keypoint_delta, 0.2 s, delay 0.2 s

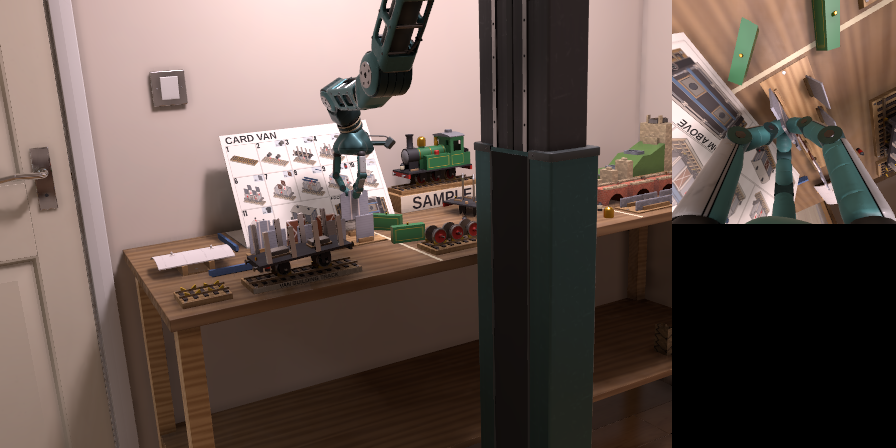R 21 323 1656, -6 99 -16, -53 -16 -83, 2, tips 0 -7 153, 10 6 154, -8 4 152. Base. Camera 436, -2 24 97, 100 7 0

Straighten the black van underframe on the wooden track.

R499523499498499499502501506t500503498i493496497m504498498 B500500500
